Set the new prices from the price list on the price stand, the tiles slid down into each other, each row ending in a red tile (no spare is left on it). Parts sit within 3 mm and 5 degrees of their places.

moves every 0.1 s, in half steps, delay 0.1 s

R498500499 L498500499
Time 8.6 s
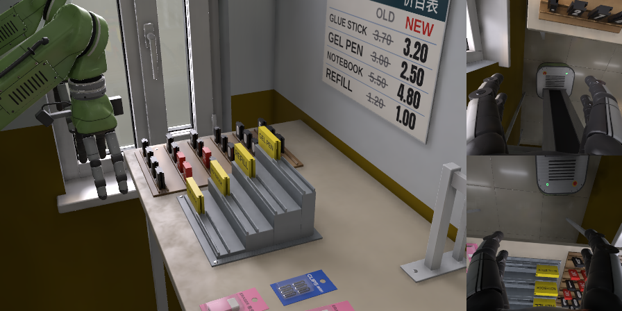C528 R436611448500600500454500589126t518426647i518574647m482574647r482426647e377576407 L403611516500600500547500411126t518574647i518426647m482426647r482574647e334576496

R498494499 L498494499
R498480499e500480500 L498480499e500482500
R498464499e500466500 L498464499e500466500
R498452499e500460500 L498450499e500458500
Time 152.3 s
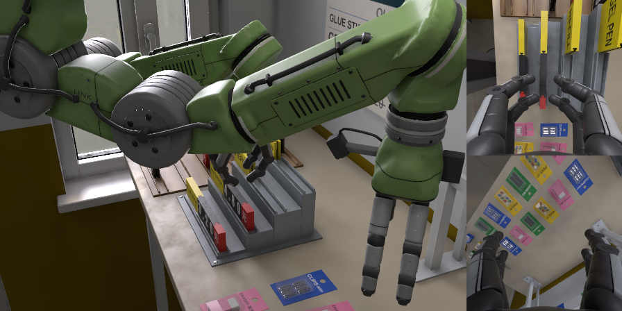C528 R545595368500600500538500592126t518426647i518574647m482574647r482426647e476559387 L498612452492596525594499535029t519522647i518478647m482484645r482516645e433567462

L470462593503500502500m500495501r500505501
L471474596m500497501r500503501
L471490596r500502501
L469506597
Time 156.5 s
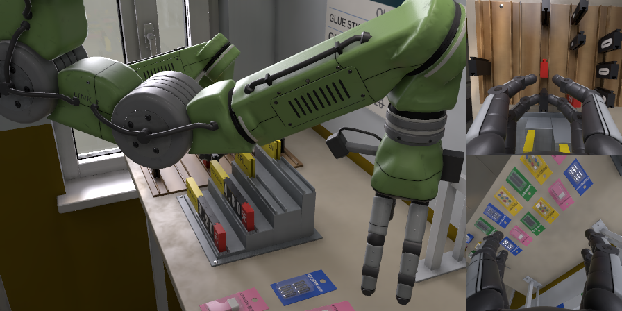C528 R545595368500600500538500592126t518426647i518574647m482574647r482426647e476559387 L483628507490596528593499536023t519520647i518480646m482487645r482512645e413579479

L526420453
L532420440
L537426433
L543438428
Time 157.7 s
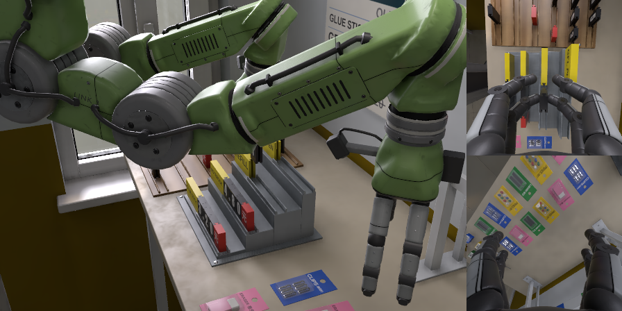C528 R545595368500600500538500592126t518426647i518574647m482574647r482426647e476559387 L505606471490595528594500535023t519520647i518480646m482487645r482512645e438562468

hold
L497500501498500499500
hold
hold
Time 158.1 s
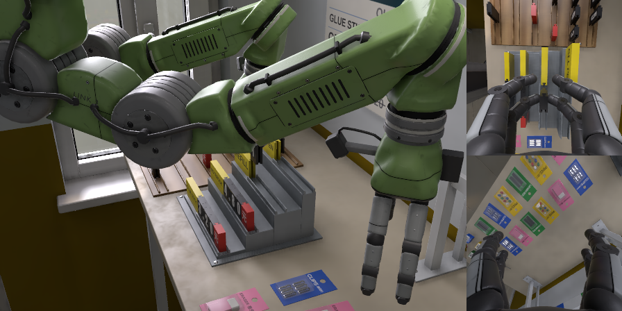C528 R545595368500600500538500592126t518426647i518574647m482574647r482426647e476559387 L505606471490596527594500535023t519520647i518480646m482487645r482512645e438563468

hold
hold
L495500504
L496502507
L495506508497500501500
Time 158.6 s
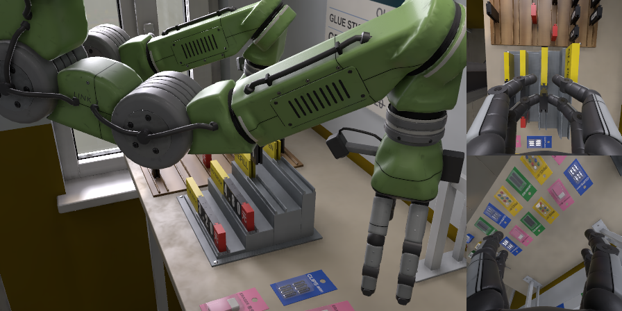C528 R545595368500600500538500592126t518426647i518574647m482574647r482426647e476559387 L505606471490596527594500535023t519520647i518480646m482487645r482512645e437563469

L495506508
L496506507
L495506504e499498502
L496506502500498500500e499496502
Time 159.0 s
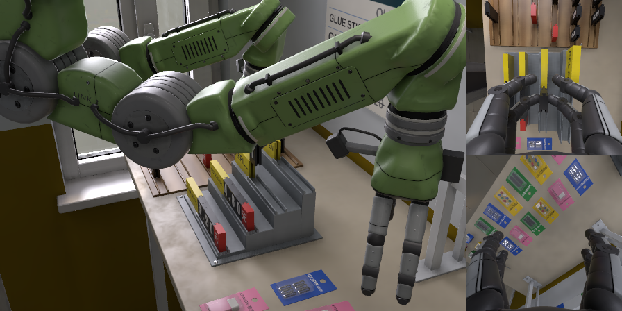C528 R545595368500600500538500592126t518426647i518574647m482574647r482426647e476559387 L505608472490596526594501535023t519520647i518480646m482487645r482512645e437564469

L496504502e500498500
L497504501e500498500
L497504501
L497508501
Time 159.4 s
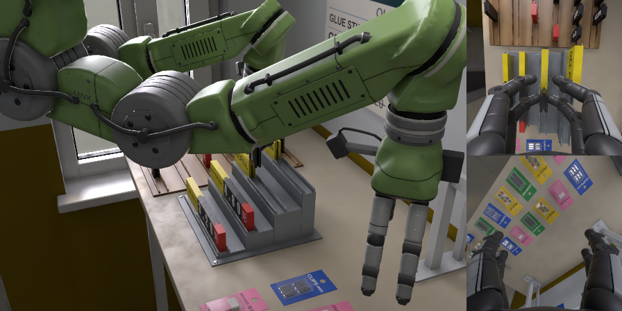C528 R545595368500600500538500592126t518426647i518574647m482574647r482426647e476559387 L505609473489596526593501536023t519520647i518480646m482487645r482512645e437563469

L497508501
L497508501
L497510501
L497510501
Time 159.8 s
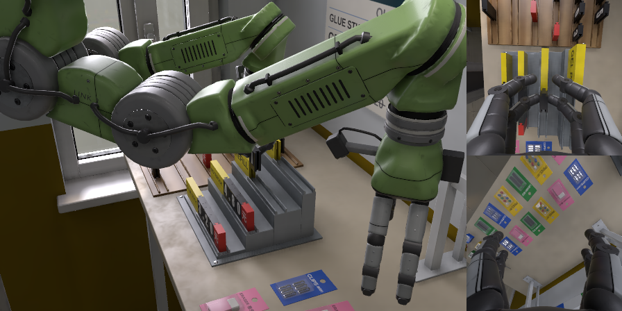C528 R545595368500600500538500592126t518426647i518574647m482574647r482426647e476559387 L505612473489596526593501536023t519520647i518480646m482487645r482512645e436565469

L497510501
L497510501
L497510501498500499500
L497510501
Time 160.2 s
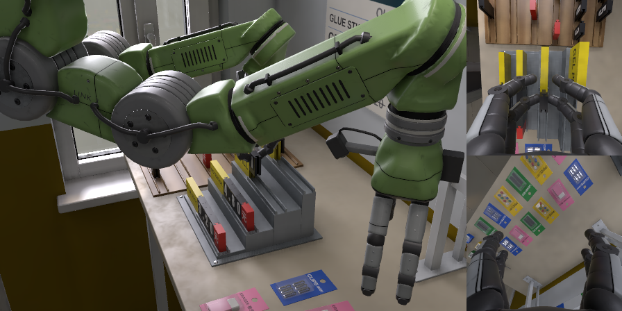C528 R545595368500600500538500592126t518426647i518574647m482574647r482426647e476559387 L505614473489596526593501536023t519520647i518480646m482487645r482512645e436566469

L497510501
L497510501
L496510499
L497510501
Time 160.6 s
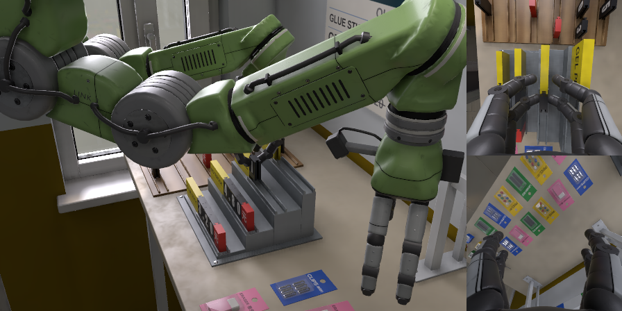C528 R545595368500600500538500592126t518426647i518574647m482574647r482426647e476559387 L505617473489596526593501536023t519520647i518480646m482487645r482512645e436568470

L497510501
L497510501
L497508501
hold
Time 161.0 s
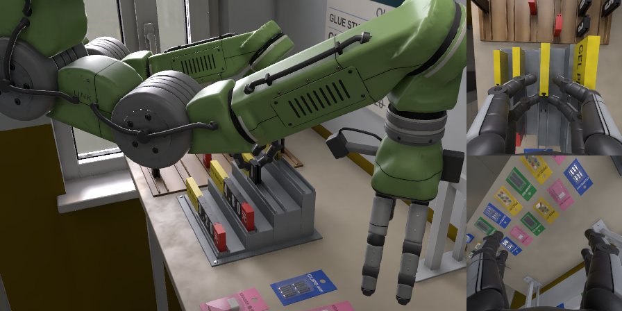C528 R545595368500600500538500592126t518426647i518574647m482574647r482426647e476559387 L505619473489596526593501536023t519520647i518480646m482487645r482512645e436569470

hold
L497502501m500512495r500489495
L497500501m500503499r500497499
L497496501m500499500r500501500
L497488501t500502500i500498500m500499500r500501500
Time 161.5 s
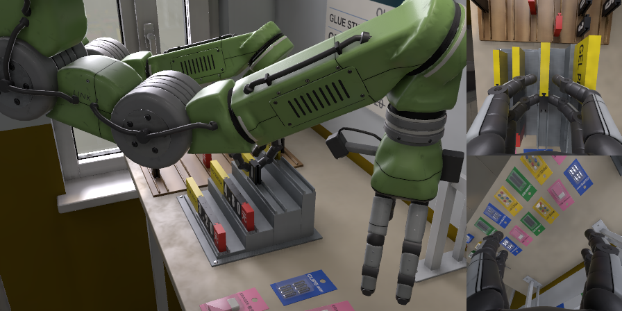C528 R545595368500600500538500592126t518426647i518574647m482574647r482426647e476559387 L505619473490596525593500536023t519520647i518480646m482487645r482513645e436569470

L497464501t500503500i500497500m500498500r500501500
L497438505t500503500i500496500m500498500r500502500
L492424519t500501500i500499500
L487428534m500497500r500504500
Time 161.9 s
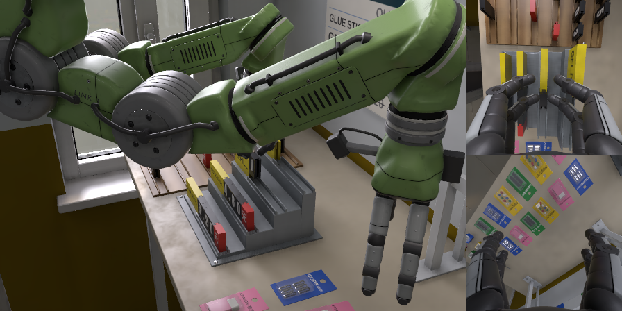C528 R545595368500600500538500592126t518426647i518574647m482574647r482426647e476559387 L504608474490596525593500536029t519523647i518477646m482484645r482515645e436563470

L483452556m500495501r500505501
L479484572502500501500m500495501r500505501
L476512587r500504501
L474528593
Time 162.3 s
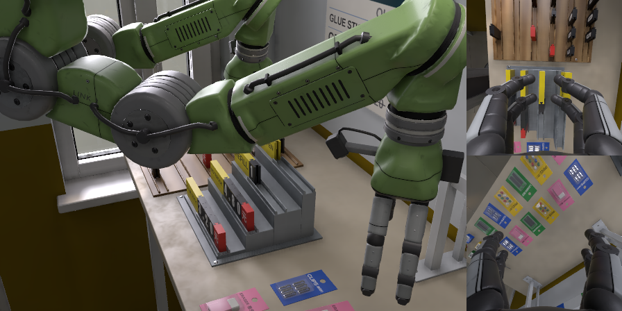C528 R545595368500600500538500592126t518426647i518574647m482574647r482426647e476559387 L501603489490596526593500536029t519523647i518478646m482479646r482520646e432561475

L473538592502500501500m500499500
L473542588m500499500
L473544588
L475546589r500501500
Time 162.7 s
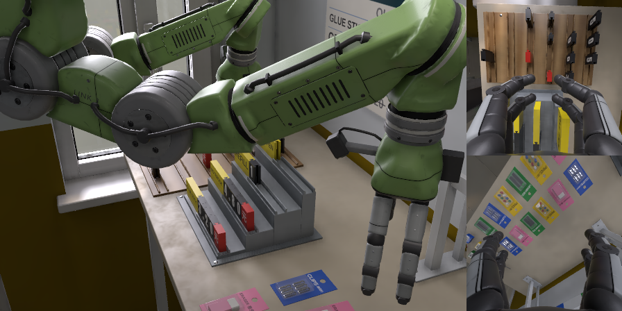C528 R545595368500600500538500592126t518426647i518574647m482574647r482426647e476559387 L495612509489596526593501536029t519523647i518478646m482478646r482522646e427568481

L475548589
L473548588
L474546586503500499500
L477546578
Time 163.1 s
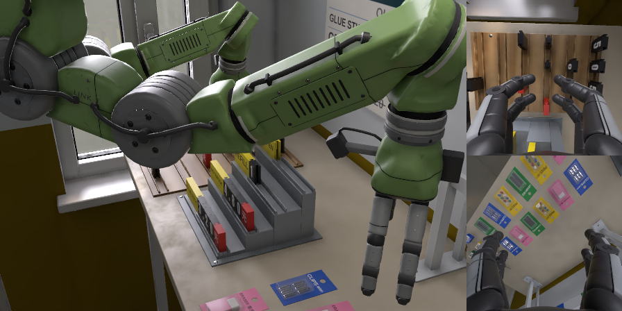C528 R545595368500600500538500592126t518426647i518574647m482574647r482426647e476559387 L490623528489596526593501536029t519522647i518478646m482478646r482522646e425573486

L484538561
L487526542
L493516522
L495508508
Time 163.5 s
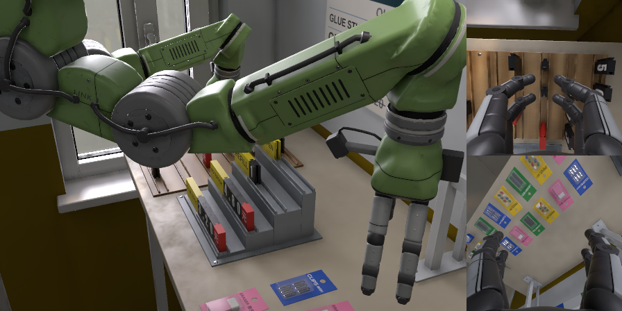C528 R545594368500600500538500592126t518426647i518574647m482574647r482426647e476559387 L488629538489596526593501536029t519522647i518478646m482478646r482522646e425575489

hold
hold
L498500499
hold
hold
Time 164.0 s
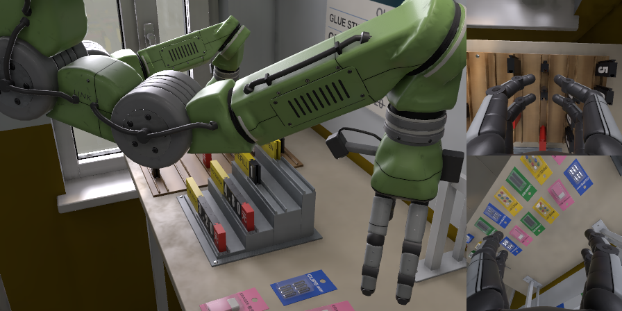C528 R545595368500600500538500592126t518426647i518574647m482574647r482426647e476559387 L488630538489596527593501536029t519522647i518478646m482478646r482522646e425575489

hold
L497514501501502498500t500498500i500501500m500501500r500499500e498516499
L496528499t500491498i500511497m500511497r500489497
L496530499t500498500i500502500m500502500r500498500
L500522500t500494498i500509498m500509498r500492498
